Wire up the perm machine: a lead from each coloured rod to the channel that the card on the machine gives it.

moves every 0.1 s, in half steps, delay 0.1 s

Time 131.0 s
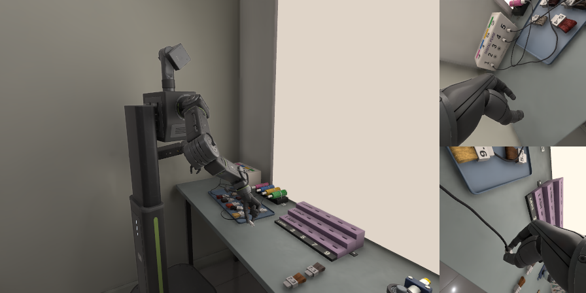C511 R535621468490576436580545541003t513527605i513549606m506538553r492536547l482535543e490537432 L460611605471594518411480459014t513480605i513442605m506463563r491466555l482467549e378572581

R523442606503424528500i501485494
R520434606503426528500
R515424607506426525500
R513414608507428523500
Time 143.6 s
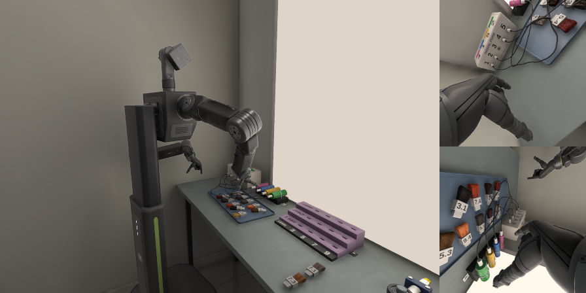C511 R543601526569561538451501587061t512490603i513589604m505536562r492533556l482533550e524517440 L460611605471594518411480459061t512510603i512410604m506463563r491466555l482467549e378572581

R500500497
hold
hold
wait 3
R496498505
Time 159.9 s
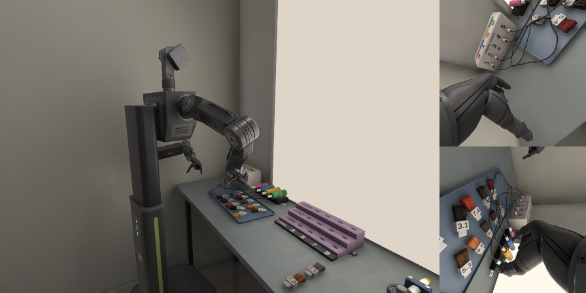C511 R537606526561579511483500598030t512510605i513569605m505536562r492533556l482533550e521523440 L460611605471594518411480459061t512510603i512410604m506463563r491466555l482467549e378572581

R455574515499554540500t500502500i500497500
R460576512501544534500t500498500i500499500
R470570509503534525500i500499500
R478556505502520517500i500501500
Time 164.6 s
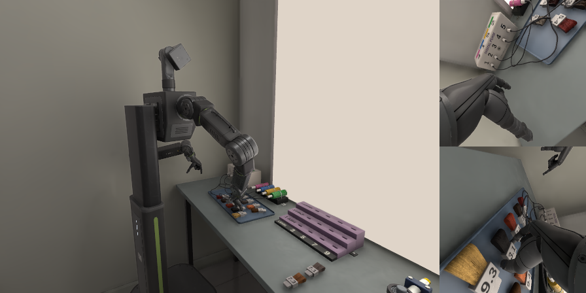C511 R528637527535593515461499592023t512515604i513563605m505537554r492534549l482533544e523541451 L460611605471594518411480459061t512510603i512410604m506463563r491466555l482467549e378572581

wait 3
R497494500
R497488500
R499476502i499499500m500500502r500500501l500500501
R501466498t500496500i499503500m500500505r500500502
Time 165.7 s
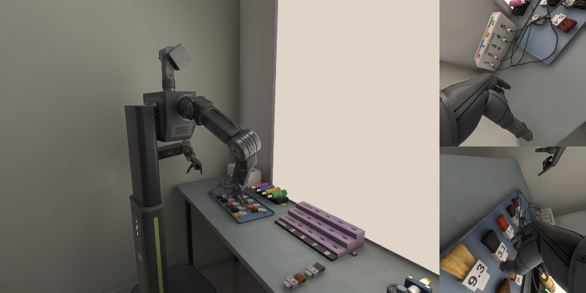C511 R529630527535593514463500593029t512511604i513568605m505536559r491534552l482533547e525535449 L460611605471594518411480459061t512510603i512410604m506463563r491466555l482467549e378572581

R596442482500552500500r500500502l500500501
R605468481498554499500r500500502l500500501
R592502484498544499500l500500501
R573524489500532500500l501500501e503520512
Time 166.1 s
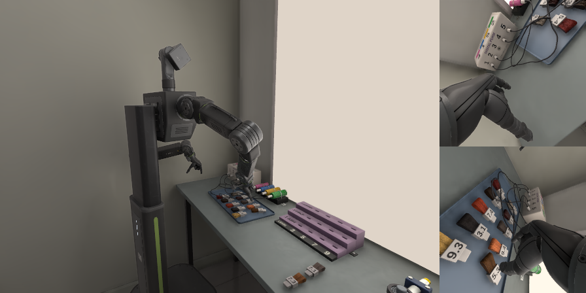C511 R544620524537593504489500599029t512511604i512568605m505536562r492534555l482533548e526528446 L460611605471594518411480459061t512510603i512410604m506463563r491466555l482467549e378572581

R546532493500520500500l501500501
R527528496
Rl500500501
R501508498
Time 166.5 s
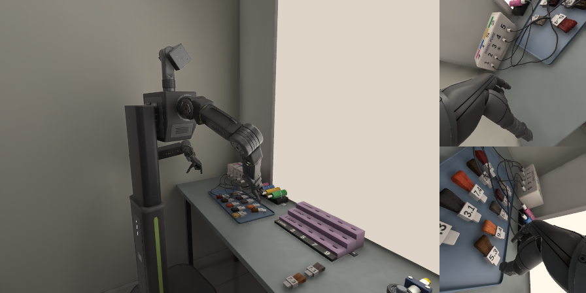C511 R554625522537593498504500600029t512511604i512568605m505536562r492534556l482533549e526532448 L460611605471594518411480459061t512510603i512410604m506463563r491466555l482467549e378572581

hold
R497500500
hold
hold
R499508502
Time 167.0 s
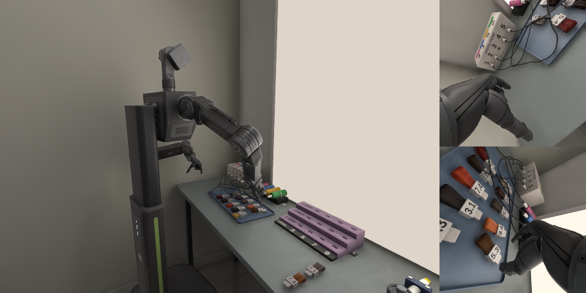C511 R554626522537593498505501600029t512511604i512568605m505536562r492534556l482533550e526532448 L460611605471594518411480459061t512510603i512410604m506463563r491466555l482467549e378572581

R500520500
R498536499501500498500
R498546499
R497546500
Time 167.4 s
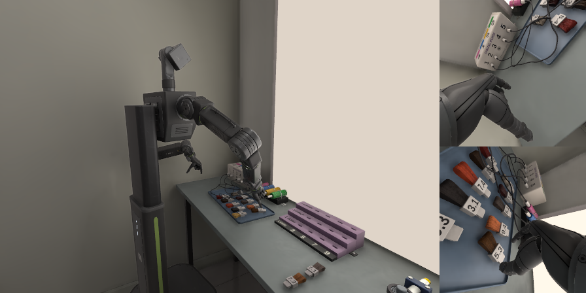C511 R555630522537593498505500600029t512511604i512568605m505536562r492534556l482533550e525535449 L460611605471594518411480459061t512510603i512410604m506463563r491466555l482467549e378572581

R497540500t500503500i500497500
R497528500t500505500i500495500
R497518500i500495500
Rt500505500i500495500
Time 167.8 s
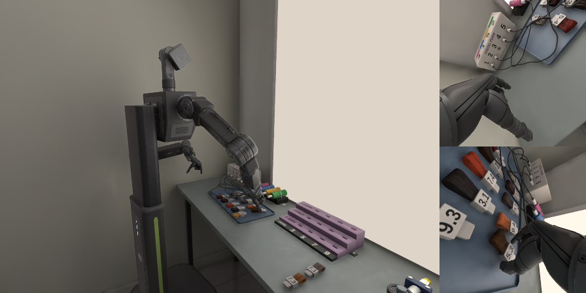C511 R555637522538593498505500600025t512514604i512564605m505536562r492534556l482533550e522541451 L460611605471594518411480459061t512510603i512410604m506463563r491466555l482467549e378572581

Rt500504500i500494500
Rt500504500i500494500
R498500499500498500500t500504500i500494500
R500498500500490500500t500504500i500496500
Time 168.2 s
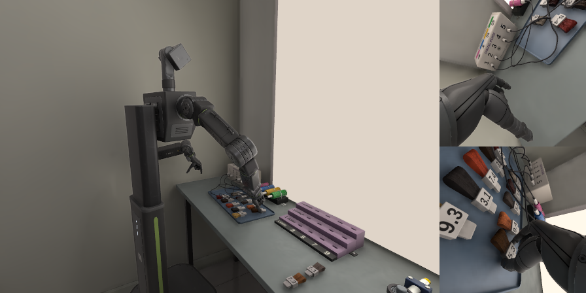C511 R555637522538593498505500600018t512518605i512559606m505536562r492534556l482533550e522542451 L460611605471594518411480459061t512510603i512410604m506463563r491466555l482467549e378572581

R501498498500480500500t501504499i501495499r500500499
R503496497500464500500t501508498i502491497m500500498r500500498l500500498
R505496497500452500500t501512497i502487496m500500497r500500497l501500498
R506498492500446500500
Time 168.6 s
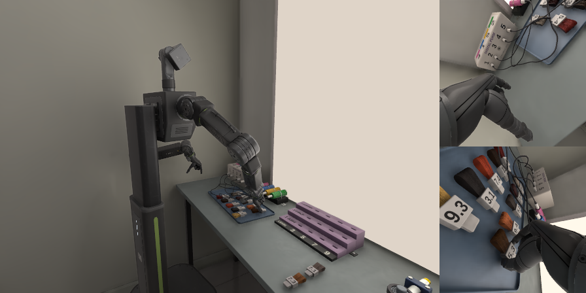C511 R555637522538593504491500600016t513518604i513557605m505536561r492534555l482533549e524540452 L460611605471594518411480459061t512510603i512410604m506463563r491466555l482467549e378572581

R508500491500450500500t501513497m500500497r500500498l501500498
R503500493500462500500m500500497r500500498
R501500496500474500500r500500498l500500498
hold
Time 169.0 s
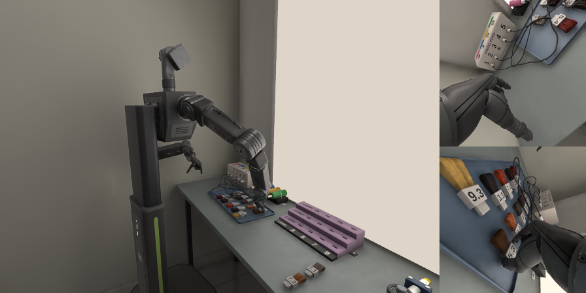C511 R556637521536592514464500593015t513519604i513557605m505537557r492534552l483533547e530537455 L460611605471594518411480459061t512510603i512410604m506463563r491466555l482467549e378572581

R498500499497494500500m500500497r500500498l500500498
hold
hold
R497498500500500500500m500501498r500500498l500501498
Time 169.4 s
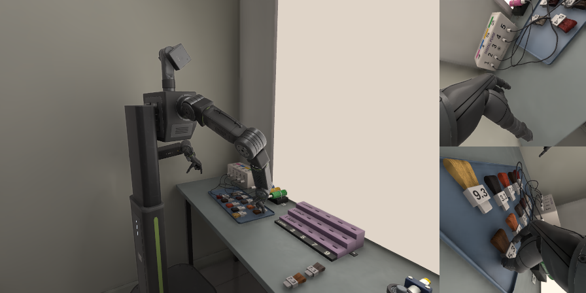C511 R556637521535593514460501592015t513519604i513557605m505537554r492534550l482533545e531536457 L460611605471594518411480459061t512510603i512410604m506463563r491466555l482467549e378572581

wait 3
Rt501506499i501494499
Rt501500500i500499500
Rt500499500i500501500
Rt500498500i500502500
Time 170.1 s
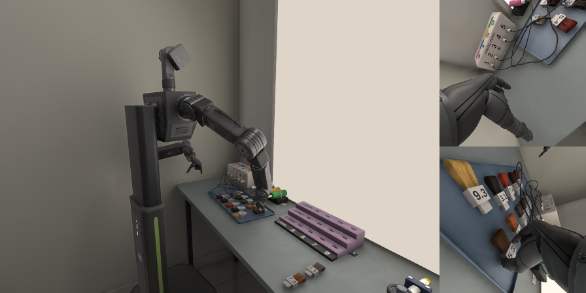C511 R556637521535593514460500592018t513518604i513558605m505538553r492533548l482534543e531536456 L460611605471594518411480459061t512510603i512410604m506463563r491466555l482467549e378572581

Rt500498500i500502500
Rt500497500i500503500
Rt500498500m500500501r500500501l500500501
Rt500499500i500503500m500499504r500500503l500499503
Rm500498506
Rm500499506r500501504l500499505
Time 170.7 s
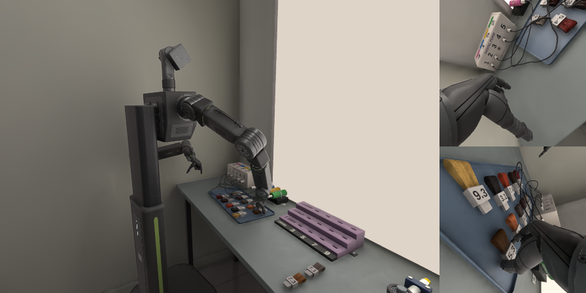C511 R556637521535593514460500592022t513515604i513562605m505537555r492533550l482533545e531536456 L460611605471594518411480459061t512510603i512410604m506463563r491466555l482467549e378572581

Ri500501500m500500505r500500504
R499498502m500501504r500501503
R499496502r500500502
R499492502l500500501
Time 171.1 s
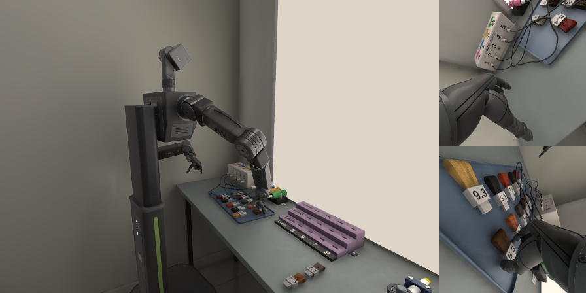C511 R556637521535593514460500592023t513515604i513563605m505536561r492534554l482533549e531536456 L460611605471594518411480459061t512510603i512410604m506463563r491466555l482467549e378572581

R498482499
R498470499
R496456499
R490444497
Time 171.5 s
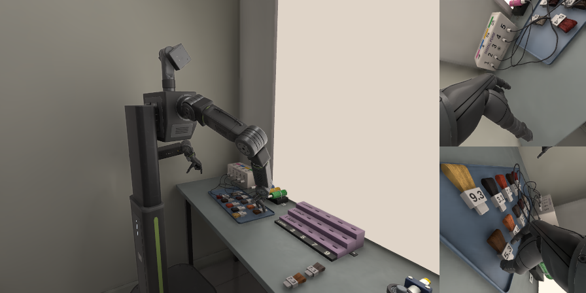C511 R556634521535593514460500592023t513515604i513563605m505537562r492534555l482533550e532534456 L460611605471594518411480459061t512510603i512410604m506463563r491466555l482467549e378572581

R479430491
R465414482
R458418479t500495500i500506500
R458438479t500489500i500511500
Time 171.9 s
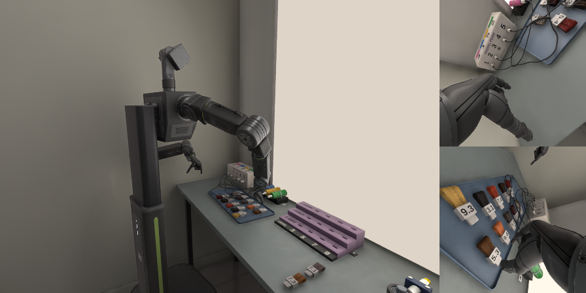C511 R553622519535593514461501592023t513515604i513564605m505537562r492534555l482533550e533524451 L460611605471594518411480459061t512510603i512410604m506463563r491466555l482467549e378572581

R468466485t500484500i500516500
R481486492t500482500i500517500
Rt500484498i500515498
Rt500490498
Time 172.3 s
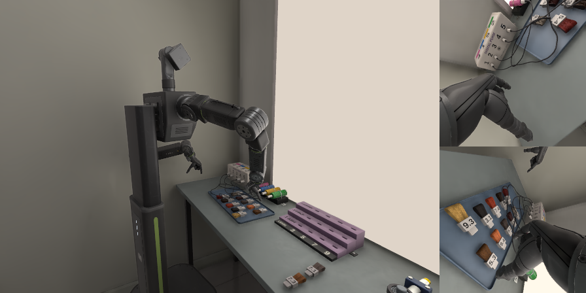C511 R548616516535593514460501592051t513497605i512583605m505537562r492534555l482533550e531516446 L460611605471594518411480459061t512510603i512410604m506463563r491466555l482467549e378572581

R499498502t500495499
hold
hold
hold
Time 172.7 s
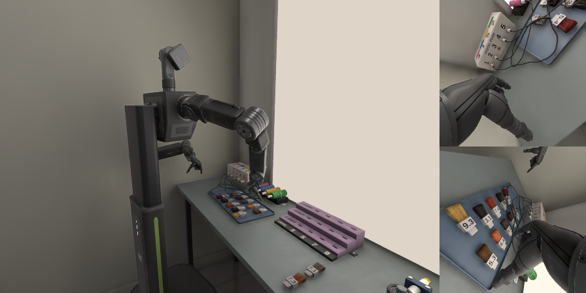C511 R548616516535593514460500592061t513489603i512589604m505537562r492534555l482533550e531516446 L460611605471594518411480459061t512510603i512410604m506463563r491466555l482467549e378572581

hold
hold
hold
hold
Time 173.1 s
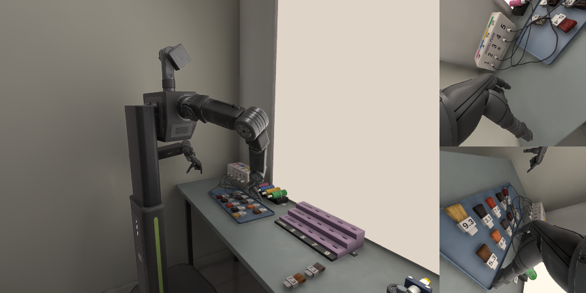C511 R548616516535593514460500592061t513489603i512589604m505537562r492534555l482533550e531516446 L460611605471594518411480459061t512510603i512410604m506463563r491466555l482467549e378572581

hold
hold
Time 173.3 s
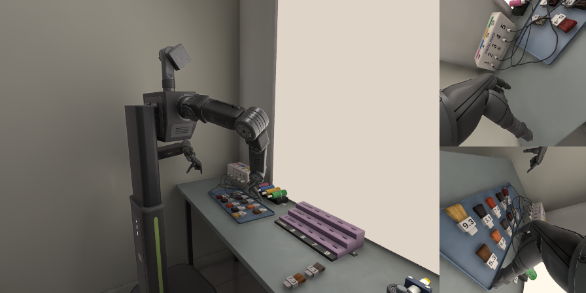C511 R548616516535593514460500592061t513489603i512589604m505537562r492534555l482533550e531516446 L460611605471594518411480459061t512510603i512410604m506463563r491466555l482467549e378572581

hold
hold
hold
hold
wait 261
done
